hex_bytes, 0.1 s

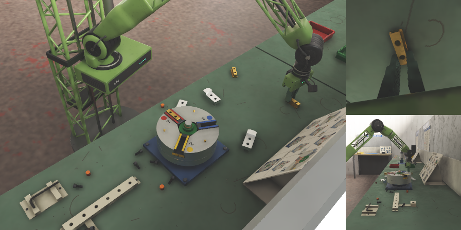R 490 832 900, 0 100 0, -81 0 -58, 14. Base. Camera 838, 2 72 70, 100 -2 0

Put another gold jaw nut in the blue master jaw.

8008007A9800800800FFF800800800
